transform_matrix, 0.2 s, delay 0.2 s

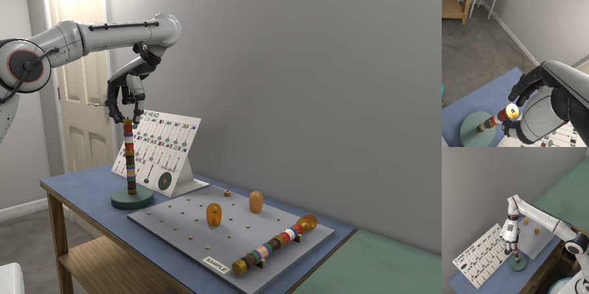R 520 283 287, -1 0 -100, -57 83 0, 41, tips 21 35 177, 34 98 178, 8 98 178, -14 57 93, -30 55 85. Base. Camera 220 -689 429, 54 80 -24, 83 -56 0
matrix: -0.825 -0.565 -0.008 0.520 -0.565 0.825 -0.002 0.283 0.008 0.003 -1.000 0.287; gripper: 0.041; thumb: 0.021 0.035 0.177; index: 0.034 0.098 0.178; middle: 0.008 0.098 0.178; ring: -0.014 0.057 0.093; little: -0.030 0.055 0.085
base: 0.000 0.000 0.000

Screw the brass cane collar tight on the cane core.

matrix: -0.832 -0.555 -0.011 0.519 -0.555 0.832 -0.004 0.282 0.011 0.002 -1.000 0.288; gripper: 0.030; thumb: 0.021 0.041 0.177; index: 0.034 0.092 0.178; middle: 0.008 0.092 0.178; little: -0.030 0.056 0.084
